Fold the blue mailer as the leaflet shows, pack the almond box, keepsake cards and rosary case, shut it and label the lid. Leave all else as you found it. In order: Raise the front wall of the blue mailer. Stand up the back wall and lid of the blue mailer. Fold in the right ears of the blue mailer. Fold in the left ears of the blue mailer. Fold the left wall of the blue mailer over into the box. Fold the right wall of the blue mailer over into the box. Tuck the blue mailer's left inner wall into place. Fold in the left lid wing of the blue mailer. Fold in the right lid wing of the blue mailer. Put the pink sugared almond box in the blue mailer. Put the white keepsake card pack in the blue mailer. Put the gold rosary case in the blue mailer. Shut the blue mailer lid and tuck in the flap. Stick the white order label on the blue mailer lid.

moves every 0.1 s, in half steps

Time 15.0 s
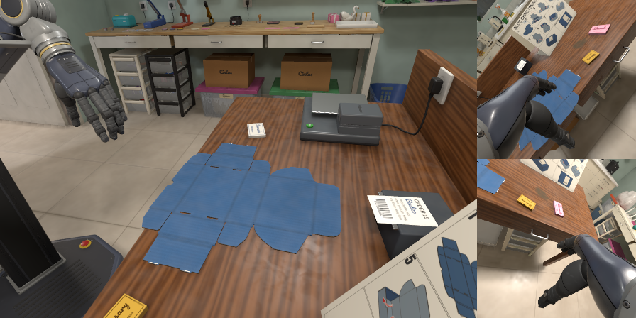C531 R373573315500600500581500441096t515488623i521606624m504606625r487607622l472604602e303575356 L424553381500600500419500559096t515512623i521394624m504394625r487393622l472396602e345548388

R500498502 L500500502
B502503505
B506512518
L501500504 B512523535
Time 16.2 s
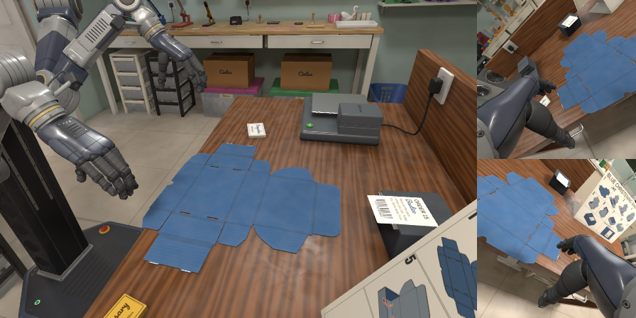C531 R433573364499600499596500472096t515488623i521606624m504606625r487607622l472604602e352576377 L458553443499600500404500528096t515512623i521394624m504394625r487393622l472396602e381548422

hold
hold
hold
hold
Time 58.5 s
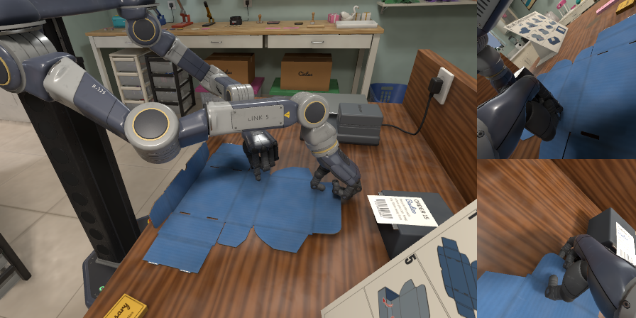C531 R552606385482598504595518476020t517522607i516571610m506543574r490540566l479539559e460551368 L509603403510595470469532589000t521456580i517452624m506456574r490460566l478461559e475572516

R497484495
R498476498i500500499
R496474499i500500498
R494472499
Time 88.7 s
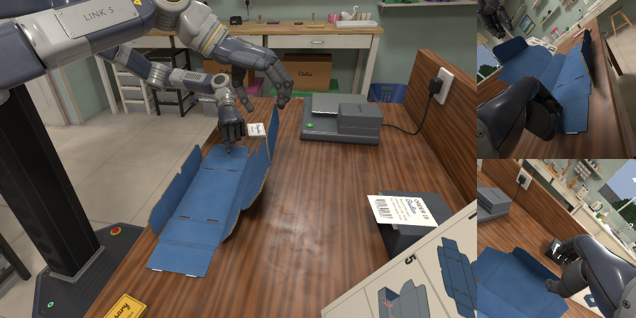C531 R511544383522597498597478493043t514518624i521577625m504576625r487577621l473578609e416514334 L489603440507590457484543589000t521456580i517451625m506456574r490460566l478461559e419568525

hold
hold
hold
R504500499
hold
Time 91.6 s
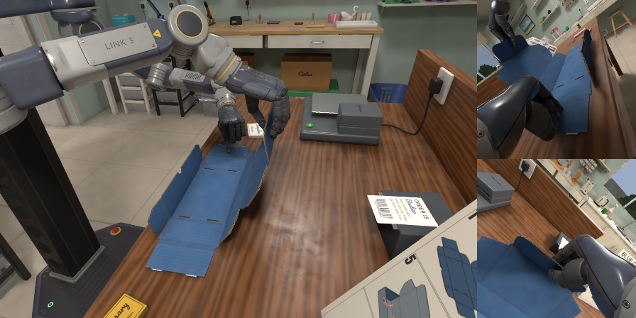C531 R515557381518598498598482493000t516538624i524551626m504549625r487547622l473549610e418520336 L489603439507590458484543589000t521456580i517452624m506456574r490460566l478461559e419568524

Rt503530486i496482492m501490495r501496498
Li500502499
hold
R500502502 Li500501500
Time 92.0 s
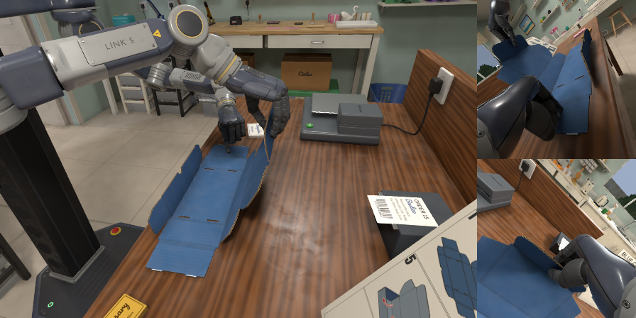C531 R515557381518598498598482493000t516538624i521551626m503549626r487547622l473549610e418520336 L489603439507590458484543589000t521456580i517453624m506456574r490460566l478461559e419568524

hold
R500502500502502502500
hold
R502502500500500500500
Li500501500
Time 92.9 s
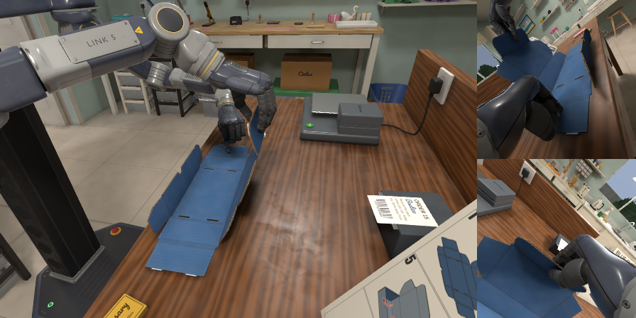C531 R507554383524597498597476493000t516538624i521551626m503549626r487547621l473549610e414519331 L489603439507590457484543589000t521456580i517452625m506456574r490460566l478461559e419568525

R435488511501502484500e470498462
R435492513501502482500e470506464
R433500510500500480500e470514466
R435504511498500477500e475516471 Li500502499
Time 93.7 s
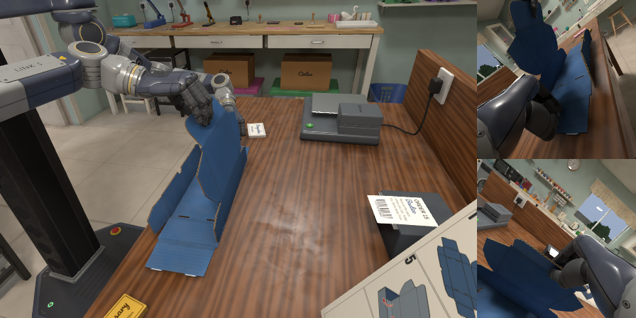C531 R479553389555583496583445494000t516537624i521550626m503549626r487547621l473549610e402526319 L489603439507590457484543589000t521456580i517452625m506456574r490460566l478461559e419568525

R447522511500500480500
R452524510500500480500 Li500504499
R454526508499500482500e493534505
R456526508499500482500e495530505 Li500503499
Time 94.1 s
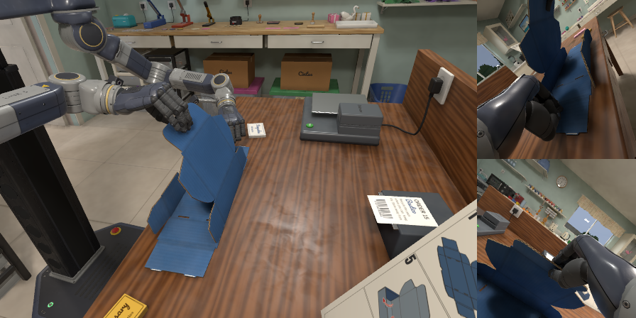C531 R468558391568573495573432495000t516537624i521550626m503549626r487547621l473549610e399535318 L489603439507590458484543589000t521456580i517452624m506456574r490460566l478461559e419568525

R458526509501500482500e495534507 Li500501500
R458528509501500482500e494538509
R466522508501500486500e499528508
hold
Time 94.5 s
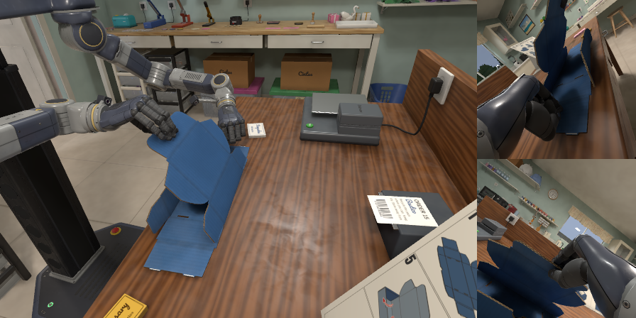C531 R460563393577563494563422496000t516537624i521550625m503549626r487547621l473549610e398542320 L489603439507590458484543589000t521456580i517452625m506456574r490460566l478461559e419568525

hold
hold
L501512496
L502488498508500501500
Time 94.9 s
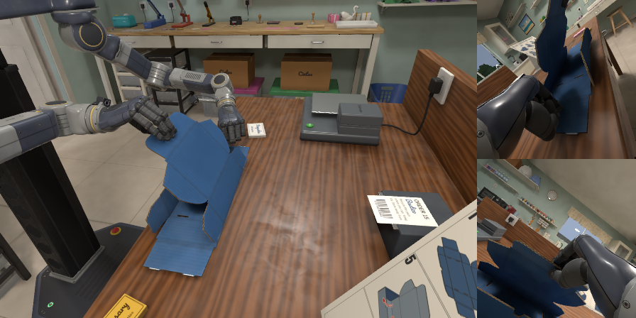C531 R459563393578563494563422496000t516537624i521550625m503548625r487547621l473549610e398542320 L489603439507591459484542589000t521456580i517452625m506456574r490460566l478461559e420568525

L510460502508500501500
L515434507506498501500
L522428504508498499500i500499500e538446513
L533430496510498500500e552438505
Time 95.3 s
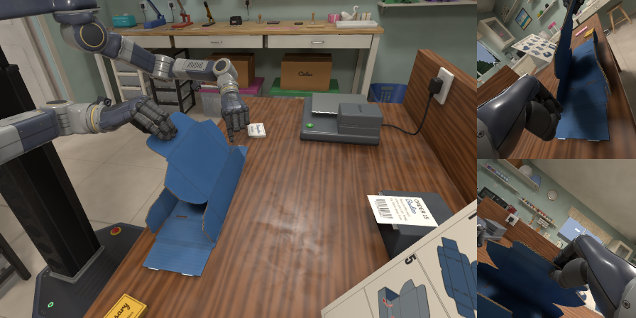C531 R460563394577563494563422496000t516537624i521550625m503548625r487547621l473549610e399542320 L493592440507593464483537592000t521456580i517454624m506456574r490460566l478461559e426560527

L542440481512500502500e566440485
L545452463511502504500e570444470
L539464444510502502500
L527478432508504499500
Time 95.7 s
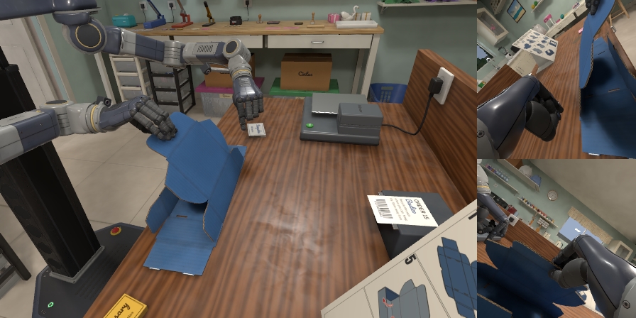C531 R460563394577563494563422496000t516537624i521550625m503549625r487547621l473549610e399542320 L502581433504596472483528594000t521456580i518455624m506456574r490460566l478461559e440547521

L510490423504504499500
Rt502531485 L493502415502504500500e537488452
L481510411e531492453
L478510417500502498500e524498456
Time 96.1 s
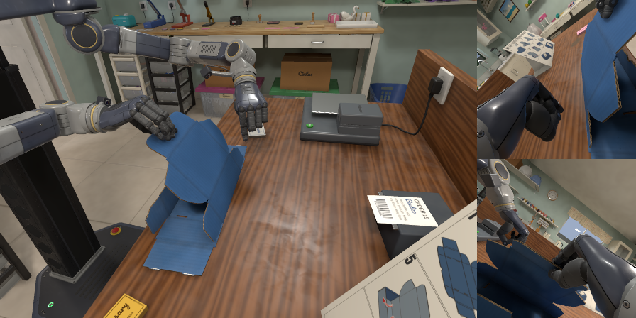C531 R460563394577563494563422496000t515537624i521550625m503549625r487547621l473549610e399542320 L502580414503597475486526596000t521456580i518455624m506456574r490460566l478461559e449544510

R498502500 L485508449e516502470
L493502484
hold
hold
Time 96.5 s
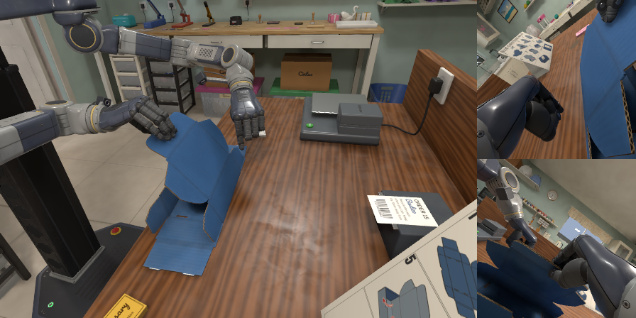C531 R460563394577563494563422496000t515537624i521550625m503549625r487547621l473549610e399542320 L500581408504597475487526596000t521456580i518455624m506456574r490460566l478461559e450544507

L487518471
L473536444
L469538444i500498501e508514469
L471532456e506506479
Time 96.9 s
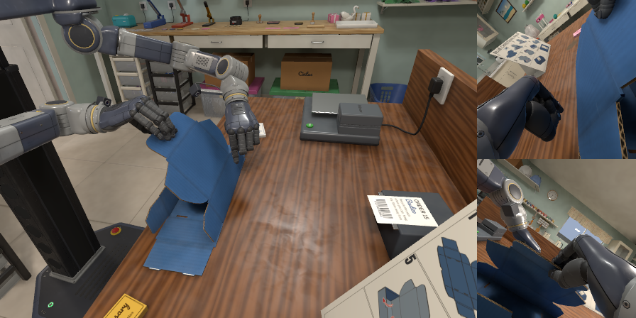C531 R460563393577563494563422496000t515537624i521550625m503549625r487547621l473549610e399542320 L495587399503597475487526596000t521456580i518454624m506456574r490460566l478461559e452546502

L470526472
L472520487
L483510495
hold
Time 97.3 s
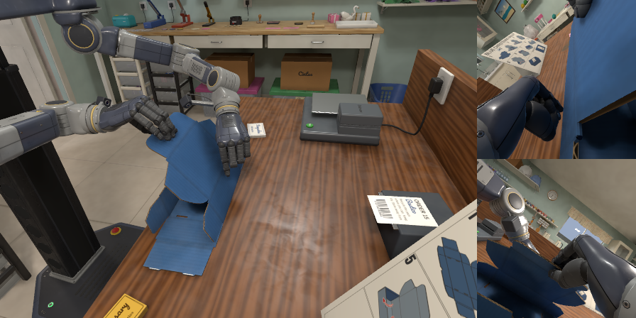C531 R460563394577563494563422496000t515537624i521550625m503549625r487547621l473549610e399542320 L490592395504597474487526596000t521456580i518453624m506456574r490460566l478461559e451548501

hold
R487506502 L491504503
R479512504 L483506503
R477516506 L479508504
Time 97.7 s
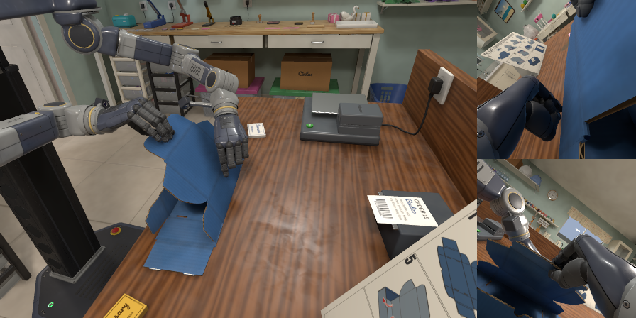C531 R457564394577563494563422496000t515537624i521550625m503549625r487547621l473549610e398544320 L489593395504597475487526596000t521456580i518452625m506456574r490460566l478461559e451548502

R477518506500500498500 L479510504i499500500
R477520506501500496500 L479512502
R479522504501500494500 L479514502
R481522505501500494500 L479518502
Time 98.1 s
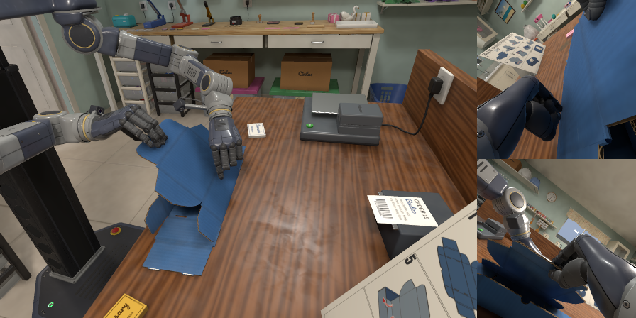C531 R452568395579561494560420496000t515537624i521549625m503548625r487547621l473549610e398548322 L486595396504597474486526596000t521456580i517451625m506456574r490460566l478461559e449550504

R483522503501500494500 L479522502
R483524503e487524502 L480526500
R486524501501500496500e478532500 L480534500i500503499
R494516501e482524499 L480540498
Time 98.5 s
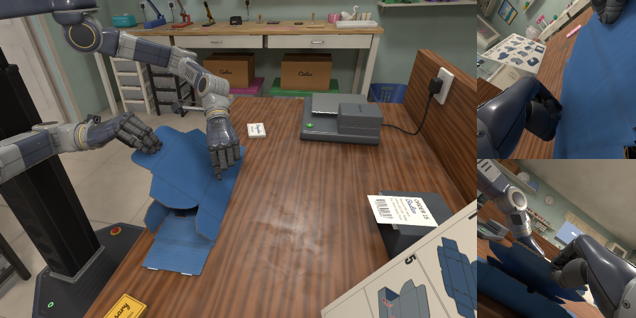C531 R448573396582557494557418497000t515537624i521549625m503548625r487547621l473549610e396553323 L484596397506596472486528595000t521456580i517449625m506456574r490460566l478461559e448551506

L480546498i501505498
L480548498
L480546496507504505500i501506498
L482546497i502509497
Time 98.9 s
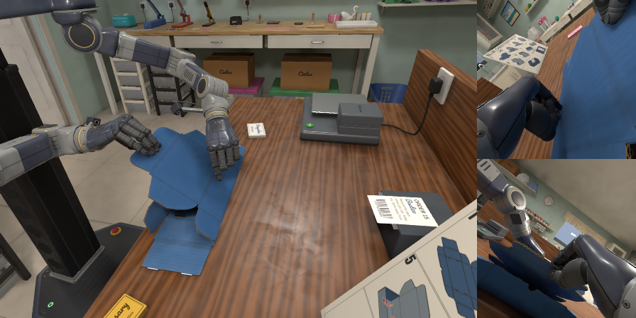C531 R448573396582557494557418497000t515537624i521549625m503548625r487547621l473549610e395554323 L484596397506595471485530594000t521456580i516448626m506456574r490460566l478461559e447553506

Li502510497
Li501509497
Li501507497
Li501508497
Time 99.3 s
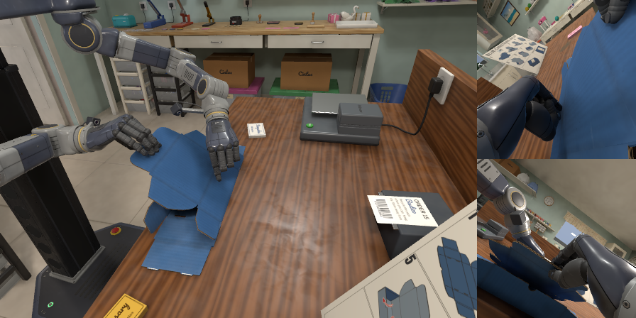C531 R448573396582557494557418497000t515537624i521549625m503548625r487547621l473549610e395554323 L484596397506596471485530594000t521456580i517450625m506456574r490460566l478461559e447553506

hold
hold
R504502499502500500500 Li501507498
hold
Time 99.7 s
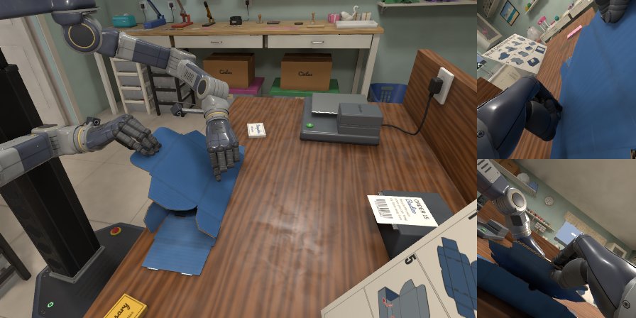C531 R448574396582557494557418496000t515537624i521549625m503548625r487547621l473549610e395554323 L484597396506596471485529594000t521456580i517451625m506456574r490460566l478461559e447553506

hold
hold
hold
Rt504532485i498484492m501492496 Li502509497
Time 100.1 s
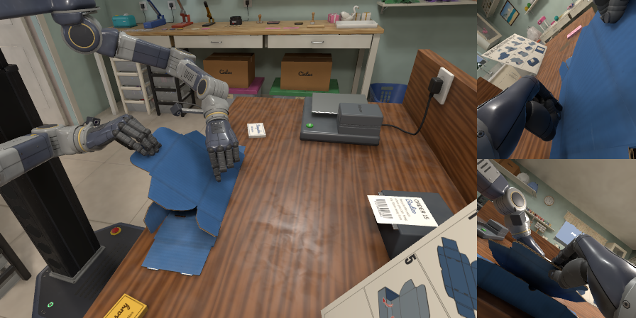C531 R448574396582557494557418496000t515537624i521549625m503548625r487547621l473549610e395554323 L484597397506596471485529595000t521456580i517450625m506456574r490460566l478461559e447553506

hold
hold
hold
hold
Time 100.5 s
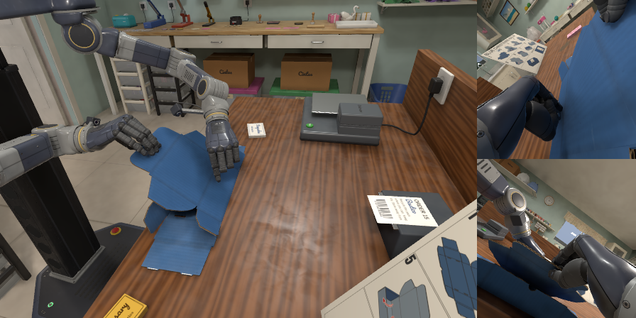C531 R448574396582557494557418496000t515537624i521549625m503548625r487547621l473549610e395554323 L484597396505596471485529595000t521456580i517451625m506456574r490460566l478461559e447553506

hold
hold
hold
hold
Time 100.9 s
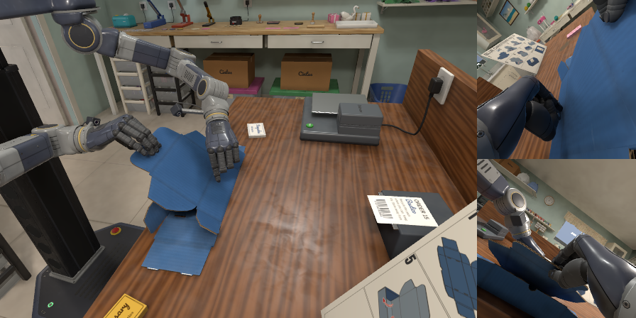C531 R448574396582557494557418496000t515537624i521549625m503548625r487547621l473549610e395554323 L484597396505596471485529595000t521456580i517451625m506456574r490460566l478461559e447553506

hold
hold
hold
hold
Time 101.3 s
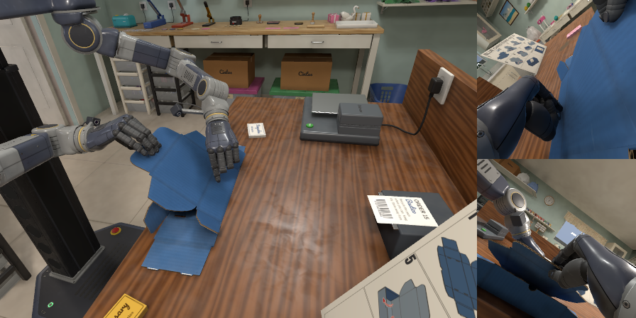C531 R448574396582557494557418496000t515537624i521549625m503548625r487547621l473549610e395554323 L484597396505596472485529595000t521456580i517451625m506456574r490460566l478461559e447553506

L503502509e509486497
L521468518i501508496e514470502
L539446533i501510496e508470510
Ri499485493m502490495 L542438546i500502499e501474518
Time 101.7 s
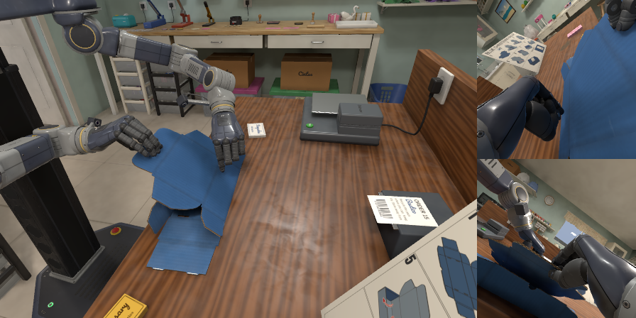C531 R449574396582557494557418496000t515537624i521549625m502549625r487548622l473549610e395554323 L489591400503597474486526596000t521456580i519460621m506456574r490460566l478461559e449548507

L540448560i499494503e496480524
L540460572500498500500i499493503e488486530
L536468582500496500500e484490534
R500496500502500502500 L529472587500492500500e476492540
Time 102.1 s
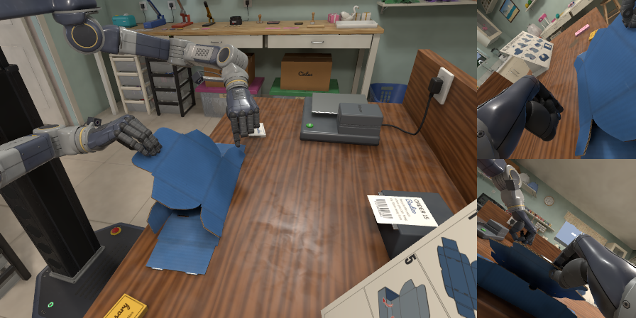C531 R449574396582557494557418496000t514537624i517549625m502549626r487548622l473549610e395554323 L498582416504597474485526595000t521456580i518453624m506456574r490460566l478461559e446545514

R515482497502500511500 L523476589500488500500e472494544
R532464493503500517500 L514480592502486500500e467492547
R540458491502500521500 L510480593502484500500e459496549
R540458491502500523500 L507482587500482500500e459494546
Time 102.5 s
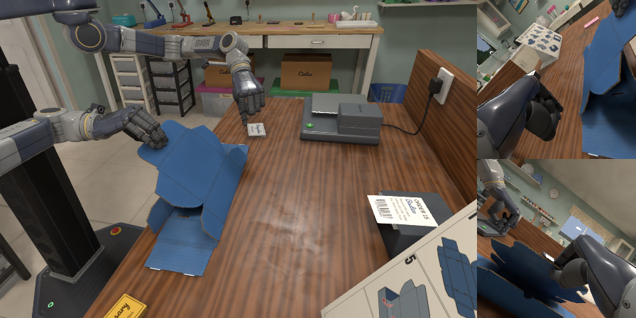C531 R455568395575566495566425496000t514537624i517549625m502548625r487547621l473549610e395549320 L503577437507597475475526593000t521456580i518453624m506456574r490460566l478461559e438543525

R542460491502500525500 L503490551
R544462492501500527500 L499496516
R546466490501500527500
R548470490502500525500e520456502 L498500498
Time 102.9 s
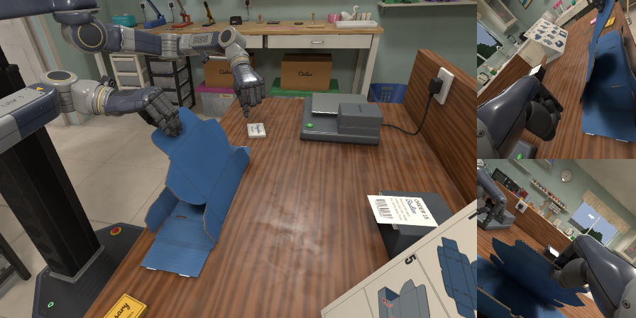C531 R465560393560580495580440495000t515537624i517550625m502548625r488546621l473549610e398542319 L503575443508597475470526592000t521456580i518453624m506456574r490460566l478461559e435543529

R548472490502500525500
R550474491501500527500t503532485i502484493r500499499
R551476489504500525500 L498500500500498500500
R548480490502500523500
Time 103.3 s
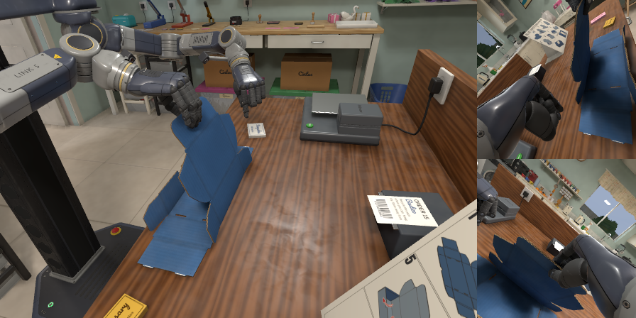C531 R476554390543590497590457494000t516538624i521551626m502548625r487546620l473549610e403533320 L504575443508597475470526592000t521456580i518453624m506456574r490460566l478461559e435543529

R527488495501500514500
R506496499
hold
hold
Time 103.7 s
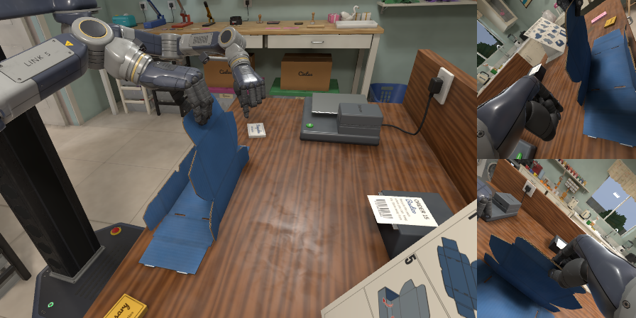C531 R480553390537593498593463494000t516537624i522550626m502548625r487546621l473549610e404530322 L504575443508597475470526592000t521456580i518453624m506456574r490460566l478461559e435543529

hold
hold
R494500497t500531485m503490494r501500500 L498498498
hold
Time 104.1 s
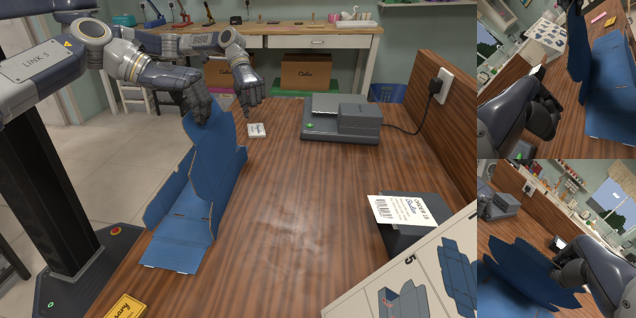C531 R479552390537593497592463494000t516537624i522550626m503548625r488546621l473549610e404530321 L504575443508597475470526592000t521456580i518453624m506456574r490460566l478461559e435543529

L498498498
R496500499
Rm502491495
Rt499525489i497487494m502493496
Rt499510497i499495498m500497499
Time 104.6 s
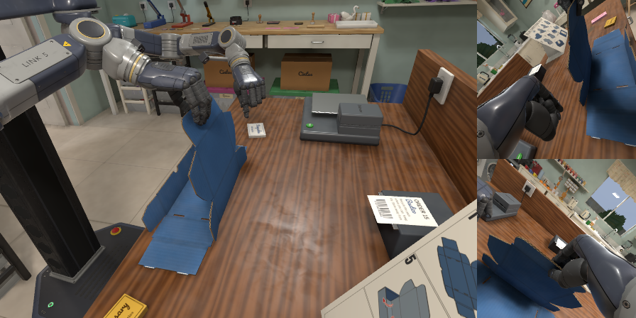C531 R479553389537593497592463494000t516537624i521550626m505548626r488547621l473549610e404530321 L504575443508597475470526592000t521456580i518453624m506456574r490460566l478461559e435543529

Rt500499500i501501500m499500500r500501500l500501500
Rt500498500i502502500m499501500r500502500l500502500
Rt500498499i501504500m499503499r500504500l500504500
R498498500t500497499i501504500m499505500r500505500l500505500
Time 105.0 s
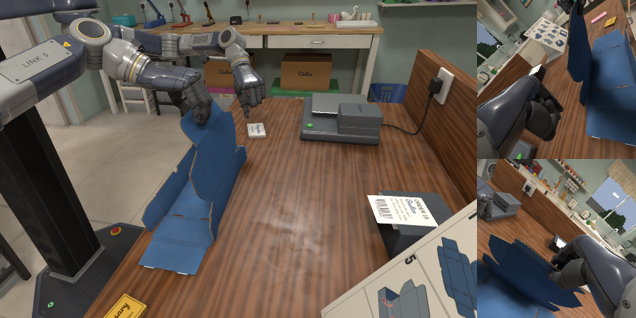C531 R479553389537593497593463494002t516534625i522553626m503550626r488549621l473551609e404531321 L504575443508597475470526592000t521456580i518453624m506456574r490460566l478461559e435543529

Rt499490499i500512500m499516499r500512501l499513500
Rt499485500i499514500m500517500r500516501l499520500
Rt499491501i499514500m501512500r500512500l500515500
Rt500497500m501508500r500509500l501509500
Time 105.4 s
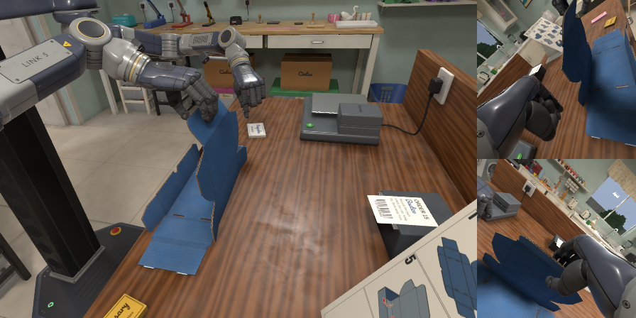C531 R479553389537593497593463494031t515521624i522568626m503567625r488565621l472570610e404530321 L504575443508597475470526592000t521456580i518453624m506456574r490460566l478461559e435543529

Rt500501500m501504500r499507500l500504500
hold
hold
Rr500501500
